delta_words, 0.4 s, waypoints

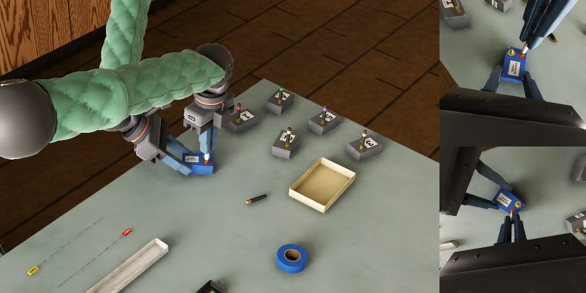R 22 1005 1237, 0 100 0, 64 0 77, 7. L -25 1060 1249, 77 64 1, 1 0 -100, 44. Camera 1879, 3 63 78, 100 -5 0

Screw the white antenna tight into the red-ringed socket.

R right 0 cw 40 close 7 L right 1 down 1 tipaway 0 close 10
